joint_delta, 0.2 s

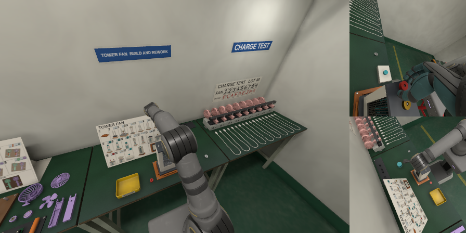R joints -15 32 -11 77 -15 102 146, 455 -17 256, 0 0 -100, -78 -63 0, 28, tips 13 19 104, 20 60 106, 5 60 105. Torso joints 569. Base. Camera 22 128 776, 75 -29 -60, -36 -93 0

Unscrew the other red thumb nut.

R500501498497502503502499t500500500i500500500m500499500 B500500500
